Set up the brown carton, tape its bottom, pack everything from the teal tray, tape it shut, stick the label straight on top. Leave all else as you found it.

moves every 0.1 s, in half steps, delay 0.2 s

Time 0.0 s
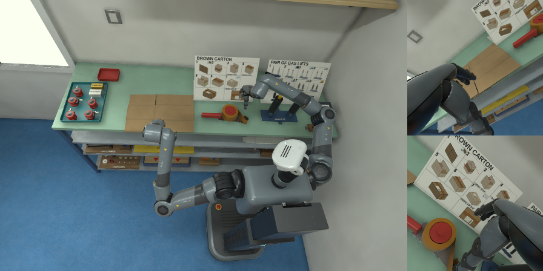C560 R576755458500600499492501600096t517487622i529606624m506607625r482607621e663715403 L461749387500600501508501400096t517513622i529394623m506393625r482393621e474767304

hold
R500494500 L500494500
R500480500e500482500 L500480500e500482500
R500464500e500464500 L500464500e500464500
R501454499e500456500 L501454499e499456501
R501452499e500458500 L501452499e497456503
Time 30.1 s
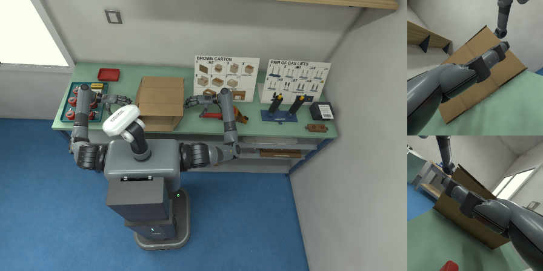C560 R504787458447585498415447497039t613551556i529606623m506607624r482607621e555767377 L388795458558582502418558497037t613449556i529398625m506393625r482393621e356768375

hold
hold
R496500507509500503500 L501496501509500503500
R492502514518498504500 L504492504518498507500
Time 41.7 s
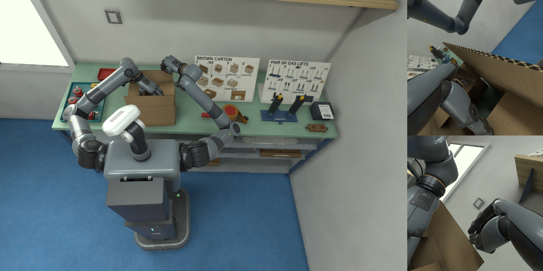C560 R459723478459582540442442557000t515543620i524551624m506550624r487552621e550750398 L439753449500600500403500525096t517512622i529395624m506394625r482393621e358735400

R499506538501520501500t502511495i499492497m500496498
R500506517t501503499i500496499m500498499
Rt500495502i500501501m500500501 Lm500497499
R501500501t500495502m500500501
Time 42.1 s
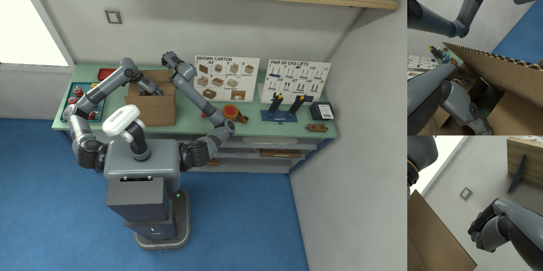C560 R459724486464581547452441565000t515544620i524552624m506552625r487552621e545751401 L439753449500600500403500525096t517512622i529395624m506394625r482393621e358735400

hold
R496502504500496500500t500498500 L500504500500496500500t499500500
R487508510500488500500m500500499 L506504500500488500500
R489518509500486500500t501511496i499493497m500496498 L506504500500486500500
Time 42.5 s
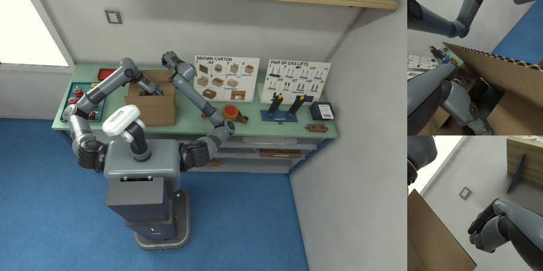C560 R458724487463581546450441564000t515540621i524552625m506552626r487552621e545751401 L439753448500600500403500523096t516513622i529395624m506392624r482393621e357735400

R494528500500492500500t503523489i499485493m500493496 L501506501499492501500t501499500
R501532487t503525487i499484492m500492495 Lt502498501m500500501
R502522472500498500500t502516492i499489495m500494497
R505516463t501507497i500495498m500497498 L500506500500498500500t503498501
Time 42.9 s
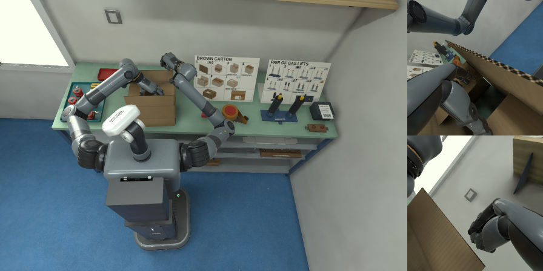C560 R457730485461581544446441561000t514545619i524549624m506552625r487552621e545753400 L440753449500600500402500518096t515514621i529395624m506391624r482393621e357735399

R504518459t501498501i500499500m500499500 L500508500
R505526458499498499500t500493502i500502501m500500501 L499510501
R504538459496494499500t501504498i500494498m500496499 L500512503m500501501
R502546463496488499500t503515491i499486493m500492495 L499514504t502497501
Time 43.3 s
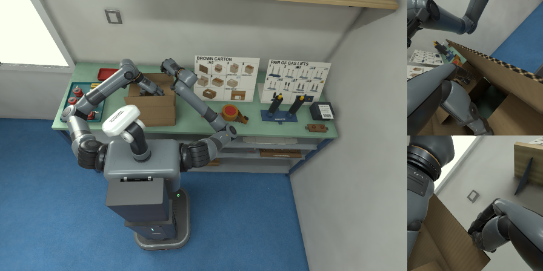C560 R458731477460580544446441559000t514546619i524553625m506554626r487552621e549756394 L440753448500600501402500518096t517514622i529395624m506391625r482393621e357735399

R504552470496486499500t504520488i499482491m500489494 Lm500502500
R503546483496488499500t504519488i499484492 L499512504
R500530497t503514491i499488494m500490495
Rt504518490i499486493m500487494r500496500
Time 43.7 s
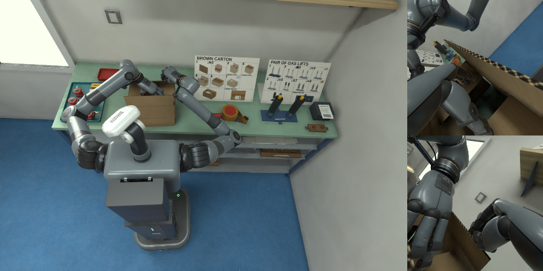C560 R459738469457581539440442555000t513549617i524549623m506555626r487552621e554758388 L440754448500600501402500517096t517513622i529395624m506393625r482393621e357736399

Rt505518490i499485493
Rt506519491i499485493
R500510506t506520490m500487493 Lt502497501
Ri499485492 Lt502496501
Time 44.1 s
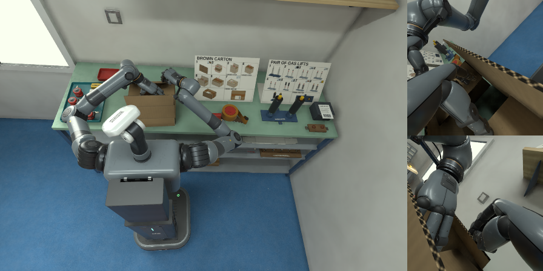C560 R459739469457582539440442555000t513549618i524548623m506554626r487548621e554758388 L440754448500600501402500517096t517513622i529395624m506393624r482393621e357736399

Rt507521490m500486493
L499504501t500489503i500502501m500503500r500503500
R500512503499492499500i499485492 L499492499497492500500t499485502i499508501m500508500r501509500
R500518503500484497500t507521489 L497476494497482500500t499482502i499512501m500513501r501513500
R501522501499478496500 L496456493500474500500t499488500i499512500m500513500r501513500
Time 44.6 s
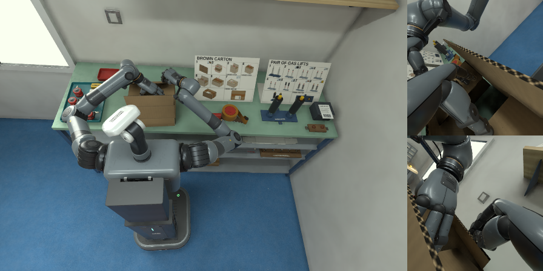C560 R459739469456582537438443554000t513549619i524548623m506555626r487548621e555757388 L440753448500600500401500515092t518505624i529398625m506395624r482397621e356736399

R501526499497472497500t508522489i499484492 L497444489500468500500t500490499i499510499m500513500r501513500
R500528500497470497500m500485492 L498442487500466500500t500489500i499511500m500512500r501513500
R500528503497472497500t507519490i499485492m500486492 L500440489500466500500t500486500i499512500m500512500r501513500
R500524503497474497500t506515493i499487494m500487494 L504450490500466500500t500487500i499512500m500512500r501512500
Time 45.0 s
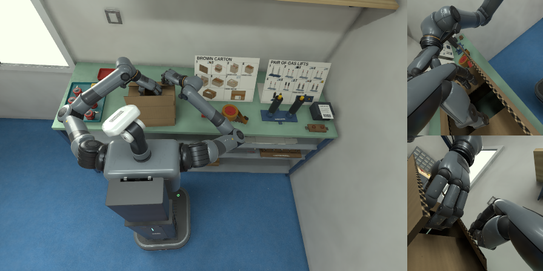C560 R458743468452583528428444541000t513550619i524549624m506555627r487548621e558752389 L439742446500600500400500493061t517490624i527413625m506411624r484414621e352731397

R500520503499476496500t506510495i499489495m500489494 L507460490500466500500t500490500i499512500m500512500r501512500e486470495
R499518504499478496500t505506498i499492497m500490495 L510466490500466500500t500491500i499512500m500512500r501512500
R499518504499480496500t504501500i500494498m500492496 L511468491500466500500t500499500i500505500m500511500r500505500
R499516504499480496500t504495502i500498499m500494497 L513470493500466500500t500497500i499505500m500505500r500504500
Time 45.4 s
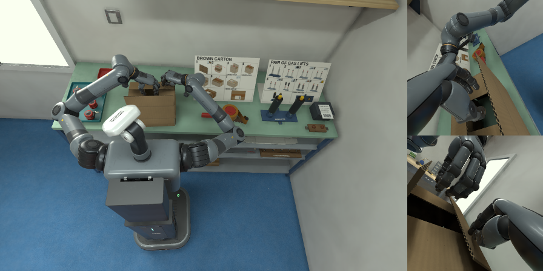C560 R458746468449584517420446526000t514549620i524551624m506555627r487548621e556751392 L441731443500600500407500464030t517476624i526430625m506428625r485431621e350725396

R497516506497480497500t503494502i500499500m500495498 L513474493500466500500t500497499i500503499m500501499
R497516506497480497500t503497501i500497499m500495497 L513474490500466500500t501483496i499511498m500503499r500502500
R497516506499480496500t503498501i500496498m500494497 L511474489500466500500t500499500i500501500m500501500
R497514506500484497500t503498502 L511480486500466500500t501491498i500505499m500504500
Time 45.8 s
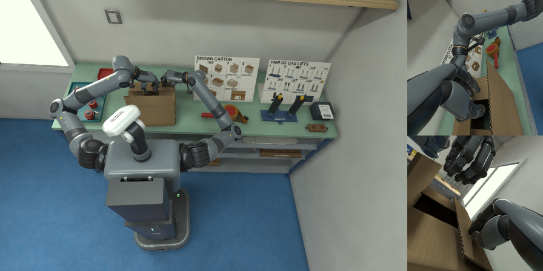C560 R458748468448585509417447516000t514547620i524552625m506554627r487548621e552751396 L444725441500600500418500443021t517471623i525435624m506432624r486433621e351719397

R499514504500488497500 L514488480499466501500t500507502i500496501m500500501
R499512504500490497500 L515494476497466503500
R499512504499490499500t503498501i500495498m500495497r500503500 L515498473496466501500
R497512503497492497500t503499501i499494498m500494497 L515500470496466501500
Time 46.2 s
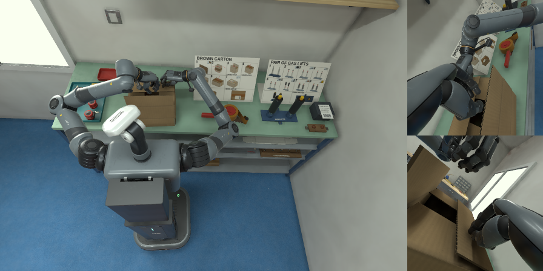C560 R458749469448585505415448507000t514548620i524552625m506554627r487548621e549750398 L447722436499600498435498424019t517470623i525435624m506434625r486433621e353714399

R497512503499492496500t503500501i499493498r500503500 L515500470496466504500
R497510503500492497500t503501500 L514498472496466504500
R499510504499494499500t504502499i499492497m500493496 L514500472494466503500
R497510503499494499500t504503499 L512506479494466503500
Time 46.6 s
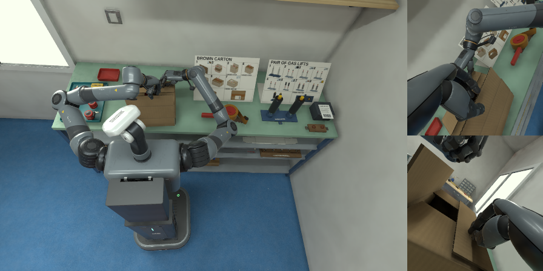C560 R458750469449586501414449502000t514549620i524552625m506555627r487551621e547750401 L451722429498600495458494409022t517473624i525434625m506433625r486433621e358709402

R497510503t503499501i499494498m500493497r500496500 L511512486494468503500e523466508
R499510504t503497502i500496499 L508514494494474503500e510456498
R499510501500498497500 L503514500496478501500e503462494
Rm500494497 L500510503497488500500e501480496
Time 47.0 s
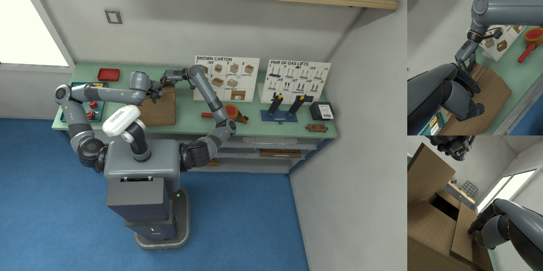C560 R458750469449586500414449500000t514548620i524552625m506554626r487549621e546750401 L453724425497599490481489402022t517473624i525434625m506433625r486433621e362702404

Le501494499
R500508503
hold
L500502503
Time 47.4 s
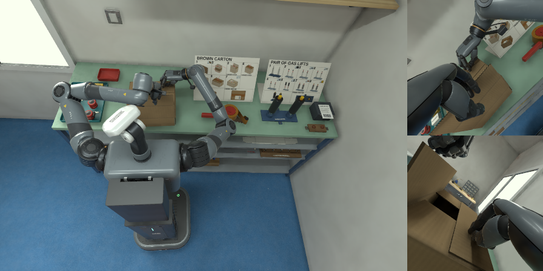C560 R458750469450587499413450499000t515548620i524552625m506554626r487547621e546749402 L453725425498599488486488402022t517473624i525434625m506433625r486433621e362699403

L499514504
L499528507
L497528517
L498522528
L495520537
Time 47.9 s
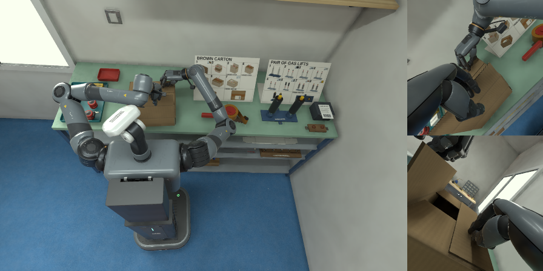C560 R458750469450587500413450499000t514548620i524552625m506554626r487547621e546749402 L453729427498599489486488402022t517473624i525434625m506434625r486433621e362701404

Rt503499501i500495498m500495497r500504500 L493524541
Rt503498501m500494497r500502500 L488528544r500498501
Rr500499500 L481532545499500499500
Rr500498500 L469536546504496499500m500498500r500497501
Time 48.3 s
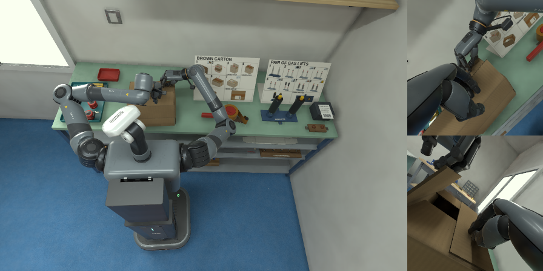C560 R458750469450587500413450499000t514548620i524552625m506554626r487549621e546749402 L452732434498599489486489402022t517473624i525434625m506435624r486435620e361704404

L461542546508492497500
L458546549511488497500m500496501
L457550556513486498500
L468542564510490498500m500494502r500501500
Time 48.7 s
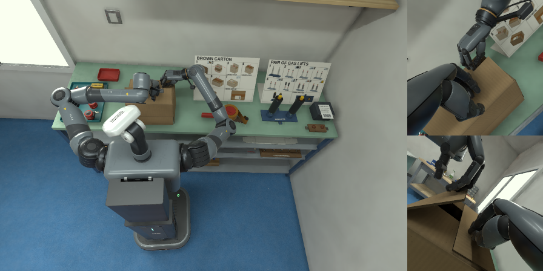C560 R458750469450587500413450499000t514548620i524552625m506554626r487548621e546749402 L445741444499600496491496401021t517473624i525434625m506436623r486432621e355709400

L484532568503494500500i500497501e503510503
Rt503499501m500495497r500504500 L494534550
Rt503500501i500495498 L497536523i501492502m500495502
Rt503498501m500494497r500499500 L497532509i501488503m500493503
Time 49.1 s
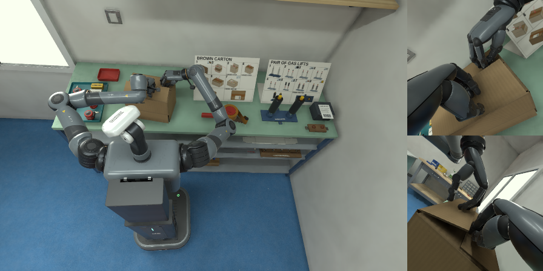C560 R458751469450587500413450499000t514547620i524552625m506554626r487548621e546749402 L440746456500600500495500400018t517473624i525441623m506436623r486433621e354712400

Li501485504m500491504
Li502482505m500490505
R499504501t503499501m500495497r500503500 Li502480505m500489505
Rt503500501i500495498 L497524509t499502500i502477505m500486505r500499500
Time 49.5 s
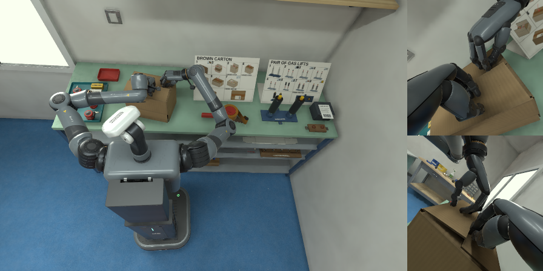C560 R458751469450587500413450499000t514548620i524551625m506554626r487548621e546749402 L440747457500600502495502400015t517473624i524444621m506438622r486433621e354713400

R497502506499504501500t503501500m500494497 L497514509496500501500t500507500i503469504m500479505r499493500
R496500513499512501500t503502500i499494498 L497504511496502501500t500512500i504462502m500473504r499489500
R492498517499518501500i499493498 L497504514497502500500t500516500i504457498m500467501r499485500
R490496521499522501500t504504499i499493497m500493497 L496510516497502500500t500518500i504459492m500471498r498483500
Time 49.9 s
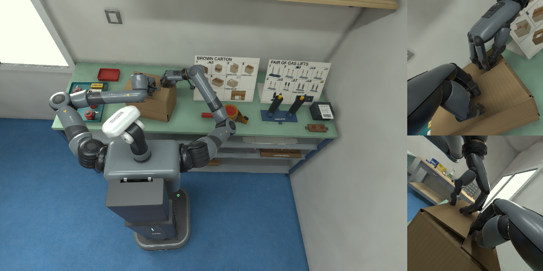C560 R458751470450587502413450502000t514548620i524551624m506554626r487551621e546750401 L440746457500600501494501400029t517476624i525433624m506429625r485430621e354712400

R492498523499524499500t504505498i499491496m500493496 L493506516497504500500t500519500i502485497m500468494r498481500
R493498521500524500500t504506498 L490506519t500516500i500499502m500469492r498483499
R495498520500522500500t504507498i499491496m500493496 L488504521500502500500t500518498i499507505m500475493r498481499
R496500518500518500500t504508497i499490496m500492496 L486504523500504500500i500504503m500501502r498483499
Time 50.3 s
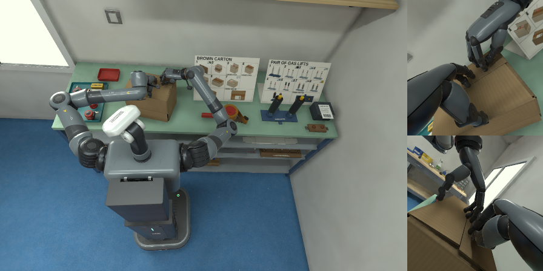C560 R457749475451587509415450516000t514548620i524551625m506554626r487552621e548749400 L439747460500600500492500400090t517498624i530390620m506392623r484410622e354713400

R497502511500510500500 L485504521t500507498i500501500m500513505
Rt504505498i499492497m500493496 L483506523499502501500t499503499i500499500m500516506r500498500
R500502503t503500500i500494498m500493497r500496500 L485506521499504501500
Rt503497501i500496498m500494497 L486504523i500498500m500504502
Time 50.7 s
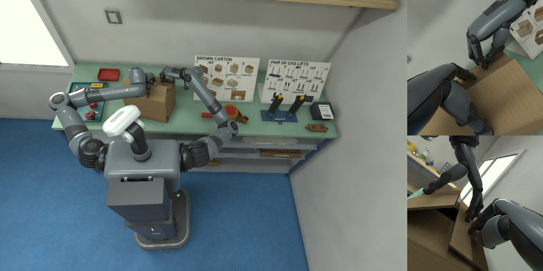C560 R456749478452587514417450525000t514548620i524552625m506554626r487552621e549749400 L436747464500600500490501401096t518515621i529395624m506387623r482391621e353713399

Rt503498501m500495497r500500499 L485506521499502499500t499496501m500503501r500501500
Rt503500501i500495498 L485506521499502499500i500501500m500503501
Rt503501500m500495497r500503500 L483506523499502501500t500493503
Rt503502500i499494498 L485506524499502501500t500492503i500499500m500504501
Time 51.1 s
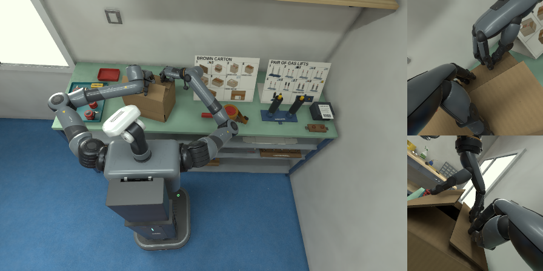C560 R456749478452587514417450525000t514547620i524552625m506554626r487550620e549749400 L433747469500600501487501401096t516518620i529395624m506391624r482393621e352713399

Rt503503499i499493497m500494497 L486506523499502499500t500491503
Rt504504499i499492497 L486506523499502499500t501490504i500496499
Rt504505499m500493497 L485506524499502501500t501489504
Rt504503499m500494497 L486506523500502500500m500504501
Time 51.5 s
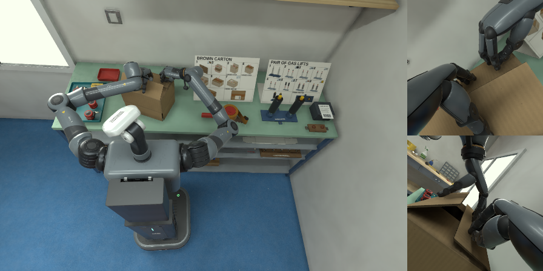C560 R456749478452587515417450525000t514548620i524552625m506554626r487551621e549749400 L431747473500600500485500401096t516517620i529395624m506392625r482393621e352714398

Rt502495501i500498499m500496498 L486506523500502500500t501489504
Rt502494501m500497498 L486508523500502500500m500503500e499496499
L486508523499502499500t500489503
Ri500499500 L486508523499502499500
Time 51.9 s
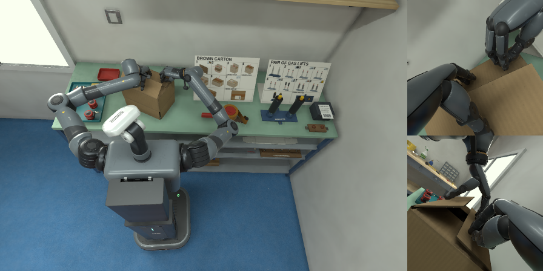C560 R456749478452587514417450525000t514547620i524552625m506554626r487551621e549749400 L428747477500600500482500402096t517515621i529395624m506393625r482393621e352713398

Rt501495502 L488508524500502500500
Rm500498499 L489508523500502500500
Rt501495501 L490506516500502500500
Lt501493502
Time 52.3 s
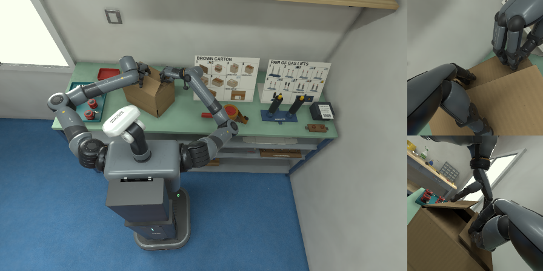C560 R456749478452587514417450525000t514545620i524552625m506553626r487551621e549749400 L426747481500600500480500402096t517512622i529395624m506394624r482393621e353713399

Lm500501501
Ri500500501
Lt500494502
Lt500495501
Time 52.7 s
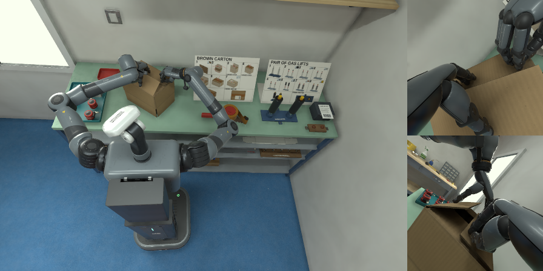C560 R456749478452587514417450525000t514544620i524552625m506553626r487551621e549749400 L425747482500600500479500402096t517511622i529395624m506394625r482393621e352713399

Rt501497501i500499499
Rt501498501m500498499 L499502504m500499500
R500504503t501496501i500501500m500499499 L499476504t500496501
R500506503 L499446504t500496501
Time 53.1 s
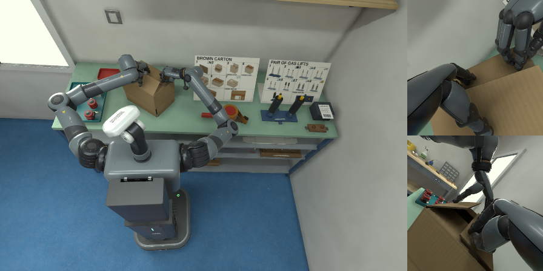C560 R456749478452587514417450525000t514544620i524551625m506552625r487551621e549749400 L425746482500600500479500402096t517510623i529395624m506394625r482393621e353713399

R500508500t500496501 L501424501t500501500
R500508500 L501420504499502501500t500504499
L502434527497508503500t500505499
R501508501t501508497i500495498m500495498 L502458552494518503500t500504499
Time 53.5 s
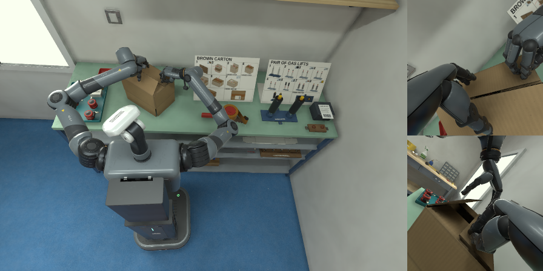C560 R456749478452587514417450525000t514543619i524550625m506553625r487551621e549749400 L425732483500600500479500402096t517509623i529395624m506393625r482393621e355707400

Rt503520490i499488494m500491496e504496499 L502480575489526503500
Rt504524487i499486492m500490495 L505502586487528504500
Rt503516491i499492495m500493496 L507532573489524506500
Rt505522488i499488493m500490495 L506556554487518507500
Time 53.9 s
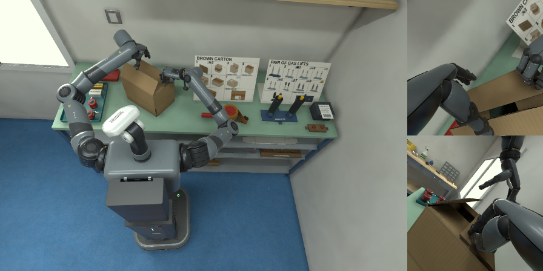C560 R456750477452587514417450525000t513545619i524547624m506552625r487551621e549749400 L425727497497600492462492408096t517513622i529395624m506393625r482393621e369704408

Rt506522488 L505570538487512507500
R499502501t506522489i499486492m500489494 L505574527490508507500
Ri499485492 L502570516492504506500
Rt506522489 L500558506493500504500e517512503
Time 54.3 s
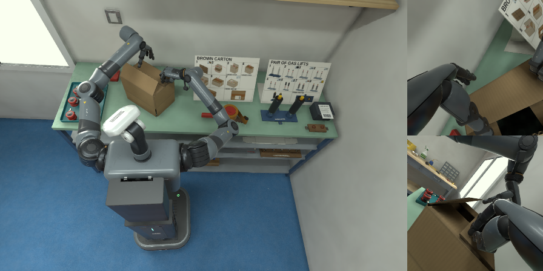C560 R456750478452587514417450525000t513547618i524548623m506553625r487551621e549749400 L426741506491598483453481414096t517513622i529395624m506393625r482393621e385707413

R501502499t507522489m500488494 L498544493497496503500e487510502
R503502497t506518491i499488494m500489494 L497532483499492501500e467516496
R506504494t504511495i499491497m500492496 L495518470499488501500
R507504493t503504498i500496499m500494497 L495504465500486500500
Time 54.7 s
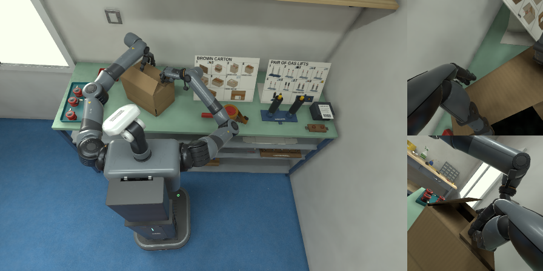C560 R456750477452587514417450525000t513548619i524549623m506554626r487551621e549749399 L426751505489597479456476413096t517513622i529395624m506393625r482393621e384711413

R508502491t502496501i500500501m500496499 L497500460500484500500
R506504491t501493502i500502501m500498499 L497500460500484500500
R506504494t501493502 L498502465499486499500
R504506496t501498501i500498499m500496499r500496500 L497500472499488499500
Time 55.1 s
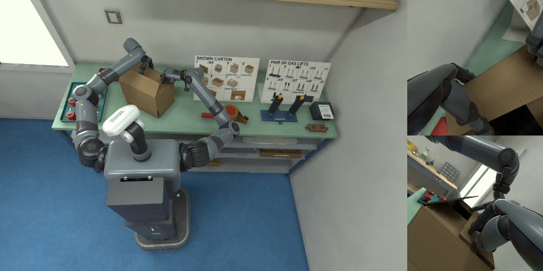C560 R457750475452586515417450525000t514546619i524552625m506553626r487551621e551749398 L425751497491597478467477409096t517513622i529394624m506393625r482393621e373712410

Rt501500501i500497499m500497499r500500499 L498500484
R501504501t502501501i500497498m500496498r500501500
Rt502503500i500497498r500502500
Rt503504500i500496498m500496498
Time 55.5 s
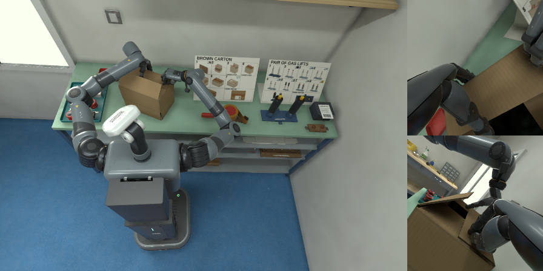C560 R458750475452587514417450525000t514545620i524550625m506552625r487551621e552750397 L425751493493597477472476407096t517513622i529394623m506393625r482393621e369712409

R500504500t503505500i500495498 L499500499
R500504497t503506499i500495497m500495497 L487500493499508501500
R498504493t502498501i500499499m500497498 L474500486499516501500
R498502490t502496502i500501500m500498499 L466498481500520500500
R497502489t502496501 L460498478499522499500
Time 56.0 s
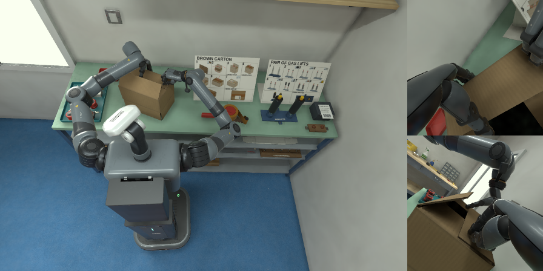C560 R458750474452586514417450525000t514546620i524550625m506553626r487551621e552750396 L422751491491597477466476409096t517513622i529394623m506393625r482393621e366712408

R497502489t501496501 L460498475499522499500
R498504487 L463498475500522500500
R497502486t501496501i500501500 L464498474500522500500
R497502486 L464498474497522500500
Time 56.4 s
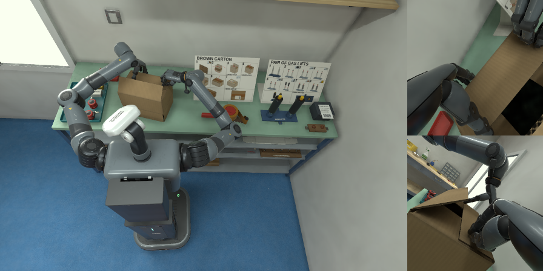C560 R458750471452587514417450525000t514544620i524550625m506553626r487551621e553750395 L415751486488597479453476415096t517513622i529394624m506393625r482393621e358713403

R494502486t501496501 L466500472497522500500e470494476
R494504486i500502501 L467502474500522500500
R496504487 L469502475500520500500
R497502489t500496501 L476500479497516500500
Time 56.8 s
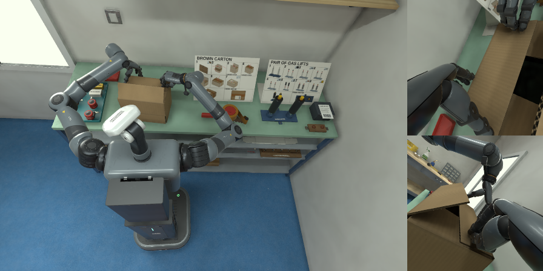C560 R457750468452587514417450525000t514544620i524550625m506553626r487551621e554750394 L407750481485597482439476424096t517513622i529394624m506393625r482393621e350713397

Rt501508496i500494497m500495497 L486500489
Rt503516491i499488494m500492495
Rt503517491i499489494
Rt503511496i499494497m500493497r500496500
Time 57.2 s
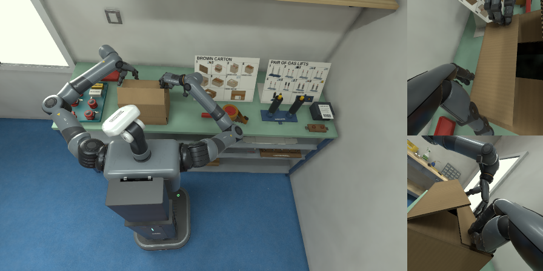C560 R456750466452587514417450525000t514545619i524550625m506552625r487551621e555750393 L402750477483597483432476430096t517513622i529394624m506393625r482393621e348713395

Rt503506499i500497498m500494498
Rt503501501i500498499m500495498 L499502499501500499500
Rt503498502i500499500m500496499 L489506497507500493500
L480510497514500486500i500498499
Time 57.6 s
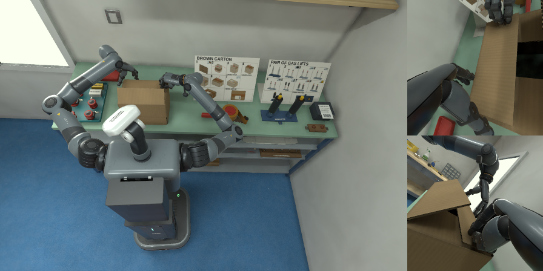C560 R456750466452587514417450525000t514546619i524550624m506553625r487548621e555750393 L402751477484597483432476430096t517513622i529395624m506393625r482393621e348713395

R497504500 L480514495518502481500
R499504499t502499502 L489516494521502479500
R504502499 L500516494520500480500
R508502500i500496498r500504500 L508514494515500484500
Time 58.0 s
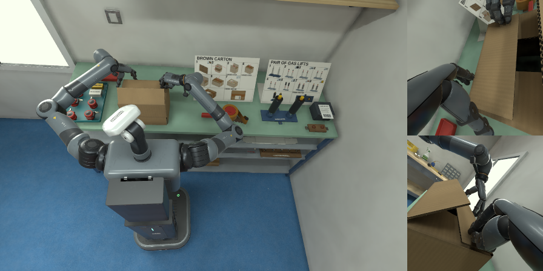C560 R456750466452587514417450525000t514546620i524551625m506553626r487547621e555750393 L399753477496600497430495429096t517513622i529395624m506393625r482393621e340716386

R516504498t503501501i500495498m500496497 L521508498508502491500
R523504497t503501501i500494498 L533502501503504497500
R527504495t503502500i499493497m500495497 L538500501500504500500i500497499
R527502495t503503500m500494497 L540500500500504500500
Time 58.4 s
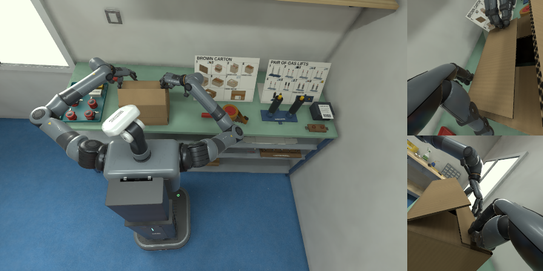C560 R458750466452587515417450525000t515547620i524552625m506554626r487551621e556750391 L402755476504600504430506429096t517513622i529396624m506393625r482393621e338719383

R524502495t503504499i499492497 L538500498i500498499
R523504494t503505499i499492497m500493497 L538500498500502500500
R521504495t503497502i500496499m500496498 L534500500500504500500t502497501e511498514
R517504497t502495501i500497499 L528496500e509494511
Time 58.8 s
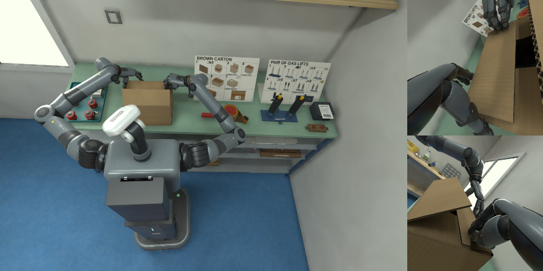C560 R464750465452587515417450525000t515548621i524552625m506554626r487551621e559750388 L410755476504600504428506431096t516515621i529395624m506393625r482393621e340720387

R508504500i500497499m500497498 L514482500500498500500i500496499
R503504500i500497499 L503464500499494501500t502496501i501495498
Rt503508496i499490496m500493496 L500446500499488501500t502497501
Rt501500500i500495498m500496498 L504442496499484501500i500499500
